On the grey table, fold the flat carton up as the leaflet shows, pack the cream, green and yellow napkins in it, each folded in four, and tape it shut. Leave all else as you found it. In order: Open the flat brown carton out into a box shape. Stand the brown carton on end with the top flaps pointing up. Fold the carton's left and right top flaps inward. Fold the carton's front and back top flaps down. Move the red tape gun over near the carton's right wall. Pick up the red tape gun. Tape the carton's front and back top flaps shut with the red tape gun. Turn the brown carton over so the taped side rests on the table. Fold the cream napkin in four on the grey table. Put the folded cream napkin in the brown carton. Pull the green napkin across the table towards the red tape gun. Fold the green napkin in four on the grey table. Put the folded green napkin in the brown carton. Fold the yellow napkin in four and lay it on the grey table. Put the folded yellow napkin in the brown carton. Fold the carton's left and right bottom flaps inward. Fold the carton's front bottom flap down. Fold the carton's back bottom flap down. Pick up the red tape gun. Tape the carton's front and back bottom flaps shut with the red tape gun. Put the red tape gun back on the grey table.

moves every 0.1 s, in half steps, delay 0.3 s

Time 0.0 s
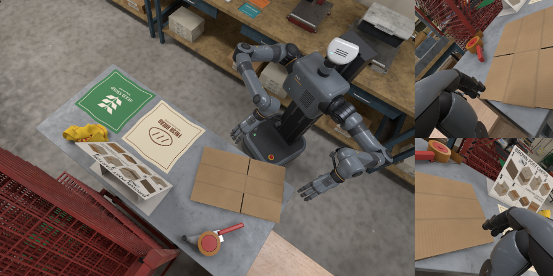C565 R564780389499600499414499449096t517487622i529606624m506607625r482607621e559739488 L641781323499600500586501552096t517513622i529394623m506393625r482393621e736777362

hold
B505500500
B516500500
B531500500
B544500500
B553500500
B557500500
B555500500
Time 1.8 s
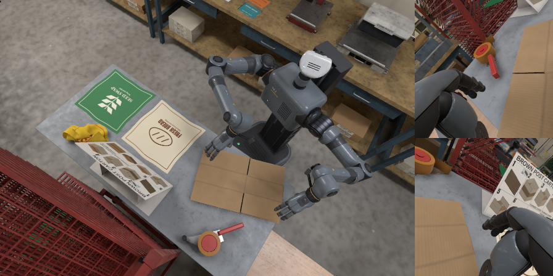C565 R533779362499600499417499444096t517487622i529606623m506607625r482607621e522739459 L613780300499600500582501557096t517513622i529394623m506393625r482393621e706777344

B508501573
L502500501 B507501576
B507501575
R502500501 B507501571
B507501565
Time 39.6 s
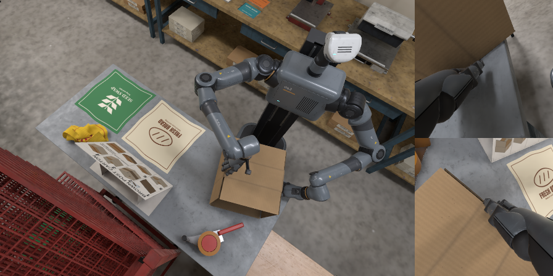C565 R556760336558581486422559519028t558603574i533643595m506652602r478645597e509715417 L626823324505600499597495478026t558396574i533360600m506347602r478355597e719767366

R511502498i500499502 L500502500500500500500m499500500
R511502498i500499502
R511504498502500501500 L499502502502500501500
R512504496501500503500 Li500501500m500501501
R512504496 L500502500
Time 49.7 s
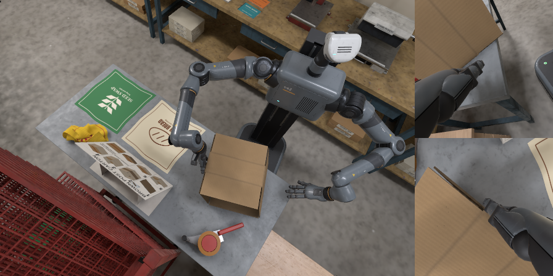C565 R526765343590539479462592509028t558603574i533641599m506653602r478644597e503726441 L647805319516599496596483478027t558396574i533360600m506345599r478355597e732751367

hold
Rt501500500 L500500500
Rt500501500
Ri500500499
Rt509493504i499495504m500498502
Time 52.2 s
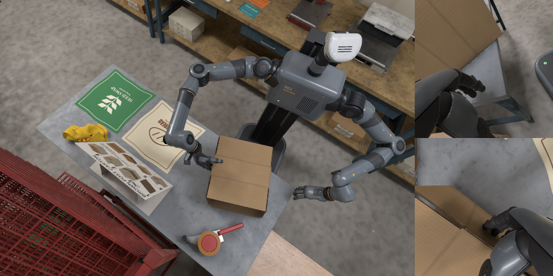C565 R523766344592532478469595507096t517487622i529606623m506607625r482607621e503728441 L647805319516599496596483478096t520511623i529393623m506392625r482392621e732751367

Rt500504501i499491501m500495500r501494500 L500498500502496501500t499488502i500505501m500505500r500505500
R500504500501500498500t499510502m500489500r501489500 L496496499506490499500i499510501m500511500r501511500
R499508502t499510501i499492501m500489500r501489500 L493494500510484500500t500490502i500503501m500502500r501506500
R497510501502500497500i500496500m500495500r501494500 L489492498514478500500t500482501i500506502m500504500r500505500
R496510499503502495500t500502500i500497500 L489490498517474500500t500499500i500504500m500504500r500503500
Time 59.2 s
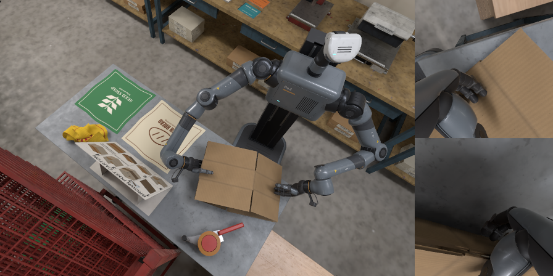C565 R520797344597498476511593536080t516498624i528594625m506595625r483596622e514749421 L606799324407529522471404506079t517501624i528405624m506405625r483405621e720765364

Rt500504500i500497500m500498500 L497506501494500474500
L497506501494500474500
L497506501494500474500
Rt500499500i500503500m500501500 L497508501494500474500
Rt500498500m500502500 L496508499494502474500
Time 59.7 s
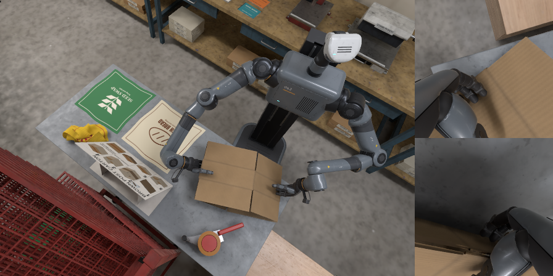C565 R520797344597498476511593536070t517505625i527589625m506592625r483597621e514749421 L606801324417553519449415511079t517501624i528405624m506405625r483405621e714763356

Rt500497500i500504500 L496508499494502477500
Rt500497500r500501500 L496506502495500479500
Rm500501500 L498504503495500482500
Rt500498499 L499504502496500488500
L500504500498500492500
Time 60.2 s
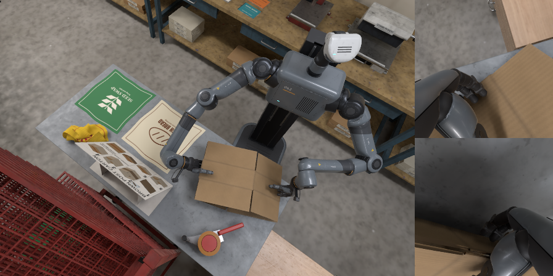C565 R520797344597498476511593536075t517502624i528593625m506594625r483597621e514749421 L605804324431571516431429516079t517501624i528405624m506405625r483405621e706762349

Rt500502500i500499500
Rt500498500i500502500m500501500r500497500
hold
hold
hold
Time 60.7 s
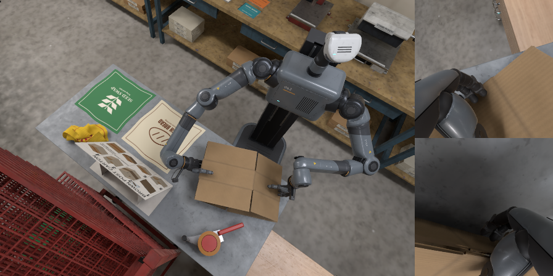C565 R520797344597498476511593536076t517501624i528593625m506594625r483597621e514749421 L605805324437576515426435517079t517501624i528405624m506405625r483405621e703762347

L500500500
L497502501
L497504501
Rr500498500 L497504501
L497504501
Rr500498499 L497504501
L500500500
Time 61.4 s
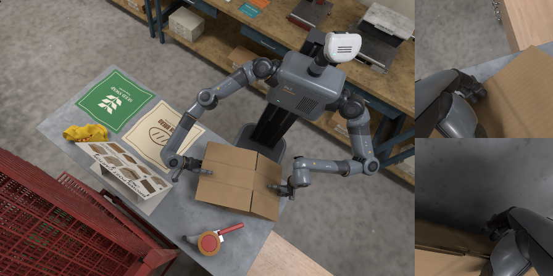C565 R520797344597498476511593536080t517499624i528595625m506595625r483596621e514749421 L605805324436576515426435517079t517501624i528405624m506405625r483405621e702762347

hold
Rr500499500
hold
Rr500499501
hold
Rr500499501
R498498499
R495494497
R491490496 Lm500499500
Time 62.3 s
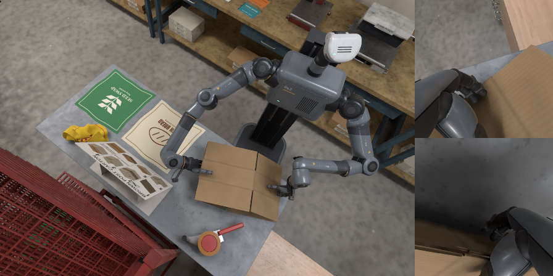C565 R520797344597498476511593536080t517499624i528595625m506595625r483595621e514749421 L605806324437576515426435517079t517501624i528405624m506405625r483405621e702762347

R486488495
R485486494
R484486491
R484486491
R484488491
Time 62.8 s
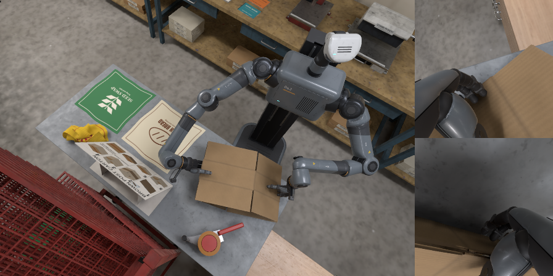C565 R518795343597498476511593536080t517499624i528595625m506595625r483595621e515748418 L605806324437576515426435517079t517501624i528405624m506405624r483405621e702762347

R483486493
R485486494
R487488494
R490490493
R493492495
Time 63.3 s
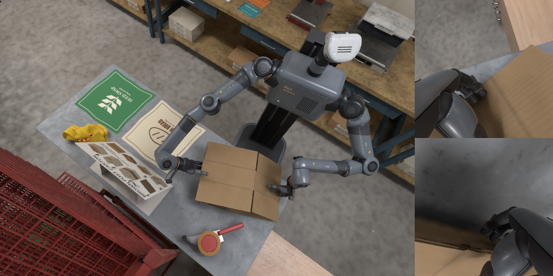C565 R513791341597498476511593536080t517499624i528595625m506595625r483595621e518746411 L605806324437576515426435517079t517501624i528405624m506405624r483405621e702762347

R494494498
Rr500500499
R498498499
Re501502503
hold
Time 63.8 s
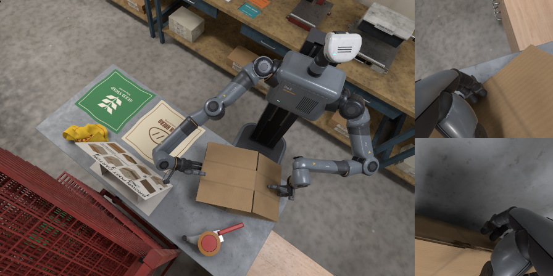C565 R511789340597498476511593536080t517499624i528595625m506595625r483595621e522745404 L605806324437576515426435517079t517501624i528405624m506405624r483405621e702762347

Rr500500501
hold
R503498499r500499501 L502500501501500503500
R507494500 L502496501502500508500
R513486499 L502494501503500517500m500498501
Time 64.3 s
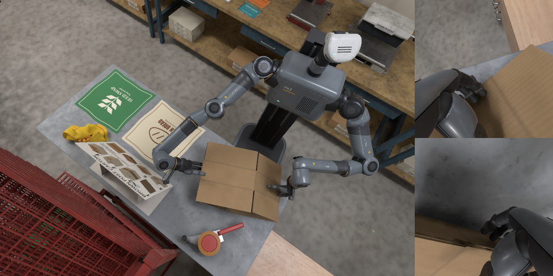C565 R511789340597498476511593536080t517499624i528595625m506595625r483596621e522745404 L605806324437576515426435517079t517501624i528405624m506405624r483405621e702762347

R515476496 L503494502504500522500
R518474495r500499500 L504494501505500525500
R521474495 L504494501506500526500m500501500
R519476494 L503494499507500525500
R515476496 L503496499506500523500
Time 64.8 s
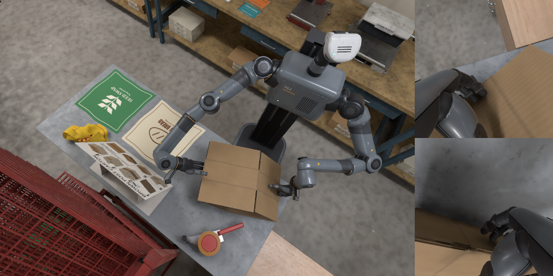C565 R514785339597498476510593536080t517499624i528595625m506595625r483595621e515742413 L605804324426565517437424515080t517501624i528405624m506404625r483405621e709763352

R517476497 L504496498506500523500
R517474497 L506494499506500523500
R519476496 L507494497505500525500m500501500
R519476496499500497500 L507496497505498525500
R519480496 L506496499507498525500
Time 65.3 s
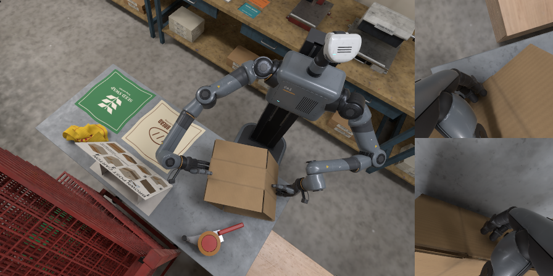C565 R519779338597498476511593536080t517499624i528595625m506595625r483595621e512740418 L606802324415548520453413511080t517501624i528405624m506404625r483405621e715763357

R518480495499500497500 L506496499507500525500m500501500
R521482495499500494500 L506498499505500525500
R523484494497500493500m500499500 L506500499506500523500m500502500
R526486494497500493500 L507500500506500523500
R526488494500500493500 L508500498505500521500
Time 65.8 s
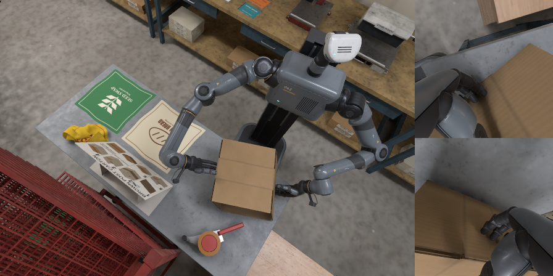C565 R524773337597496476513593535080t517499624i528595625m506596624r483595621e510738421 L607800324406524522476403506080t517501624i528405624m506404625r483405621e722765367

R529490493500500493500 L508502498504500519500
R529492493498500492500 L508500498505500518500
R528494495498500492500m500499501 L506500499504500515500m500499500
R523498494497500493500 L504500501504500512500t500501500
R521498495497500493500i500499500 L501498503502500508500
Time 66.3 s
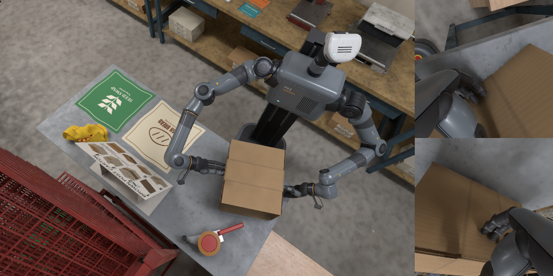C565 R531769335597489476519592534080t517499624i528595625m506595624r483595621e510740422 L610799323403505523495400501079t517501624i528405624m506406625r483405621e724768374

R519498496 L499500502501500506500
R516498499499500494500i500498500
R511500498
Ri500498500
Ri500498500 Lt502497501
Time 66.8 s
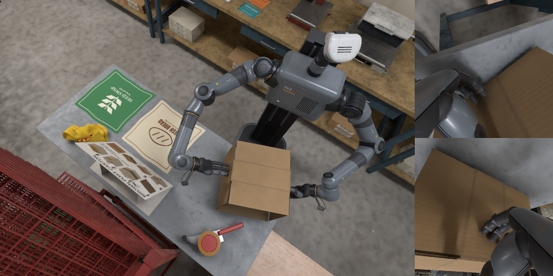C565 R535769334596486476522592533080t517499624i528596625m506594625r483595621e510741423 L612800323403495522505400499082t516504623i528405624m506405625r483405621e724770377

Ri500498500m500501499
R506498499i500498500 Lt502496501
R500498500
R496502502 Lt501496500
R492506504i500499501 Lt501497500
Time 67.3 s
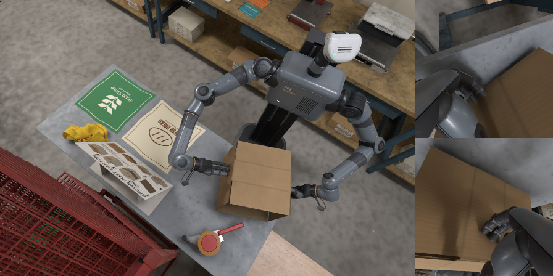C565 R535769334596485476522592533080t517499624i528595624m506595624r483595621e510741422 L612800323403495522505400499082t517503624i528405624m506405625r483405621e724770377

R492512504
R495518504
R498522503 Lt499501500
R499522502i500501500
R499522502 Lt499502500
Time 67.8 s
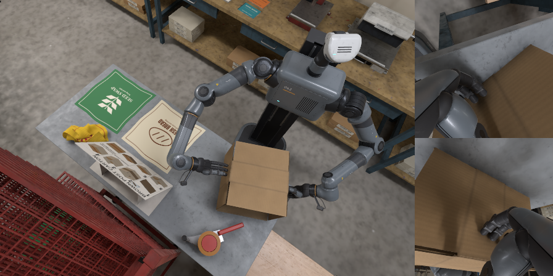C565 R533771335596484476523591533079t517499624i528593625m506595624r483595621e511742422 L611799323403496523504400499077t518499624i528405624m506405625r483405621e724770377

R500522500i500502500
R502520501i500502499 Lt499502500
R502520501
R502522501i500503499
R502522501i500504500
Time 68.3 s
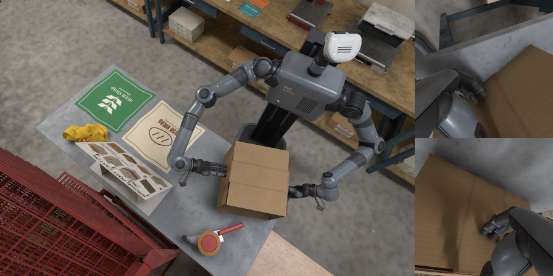C565 R533777335596484476523591533079t517499624i528592625m506595624r483595621e512744421 L611799323403497523503400499079t517500624i528405624m506405625r483405621e724770376

R504522501i500504500 Lt500501499
R504522501
R504520501
R504516501i500504499 Lt501501500
R503512499
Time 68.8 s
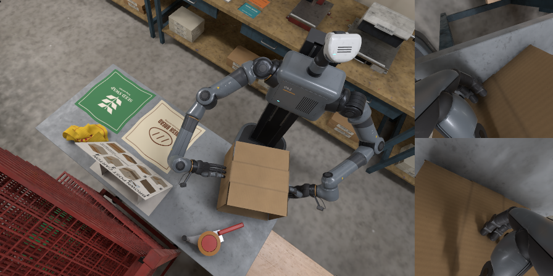C565 R532782336596484476523592533079t517499624i528593625m506595624r483595621e513746420 L611799323403496523504400499080t516502623i528405624m506405625r483405621e724770377

R503510499
Lt501500500
hold
hold
R508494498 L497494501t501499501
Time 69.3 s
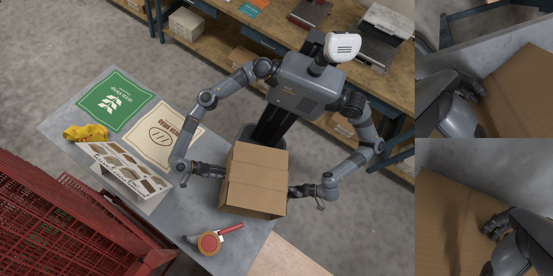C565 R533786336596484476523591533080t517499624i528595625m506595624r483595621e514748419 L611799323403497523503400499081t517502623i528405624m506405625r483405621e724770377

R511486498 L497486501
R510472500 L496472502
R508460498498500499500 L494460501
R507454500493500500500i500499501m500499501 L494456501493502503500
R509454504488502499500i500498501 L494458498485504504500
R510456507486504500500m500498501 L495458497482506505500
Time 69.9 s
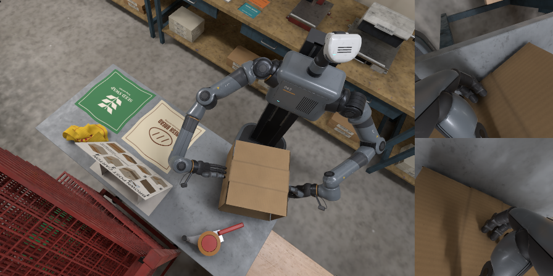C565 R533781336596486476522592533082t517499624i528598624m506596624r483595621e512746421 L611794323403497522503400499080t517501624i528405624m506405624r483405621e725768376

R510456510484504499500i500497500 L493458495481506504500
R511460512484504499500i500497500 L493460493479506505500
R513464514483506500500i500497500 L494464491481506506500
R514470512483508500500 L494470491481508506500t500500499
R513472514484508501500 L492476490478508507500m500501501
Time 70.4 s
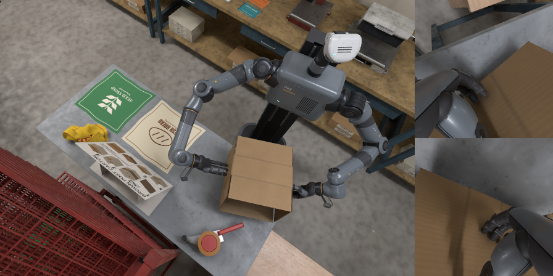C565 R534772338596485475521595523080t517499624i528596625m506595625r483595621e508743428 L611785321404498527506401513080t517501624i528405624m506405624r483405621e726766375

R514476515484508501500 L492478490480508508500i500501501
R516478516484510501500 L494478488481510506500
R517478517484510501500i500499500m500501500 L492480487481510506500t500499500
R516478519484508501500 L492480487481510506500
R518482520484508501500 L492482487481510506500i500500499
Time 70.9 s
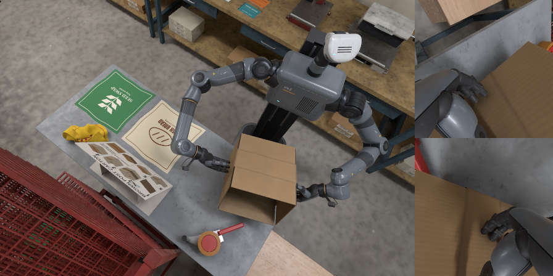C565 R535765341594485470518598508079t517499624i528595625m506594625r483595621e505740440 L611778318406498534513406530080t517502623i528405625m506405625r483405621e726766373

R519486518484508501500m500501501 L493484485481508506500t500499501
R520490516484508501500 L492488487480508508500m500501500
R520492516483510503500 L491490489482510509500
R520492516485510504500i500499501 L491492489483512510500
R520492516486510503500 L489492488484512509500t500498500
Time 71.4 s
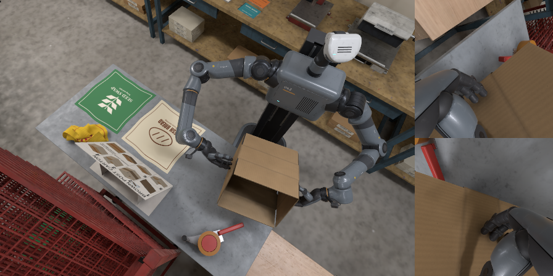C565 R538761347592485463513599492080t517499624i528594624m506595625r483595621e504737456 L610773313409500542522415547080t517502623i528406624m506405625r483405621e723766370

R521494515486510503500 L489492488484512509500
R523494516485510504500 L491492489483512510500
R525494517485510504500m500499500 L490494490483510510500
R525494517485510504500 L488494489483510510500t501498501
R525494517485510504500 L488494489483512507500t501497501
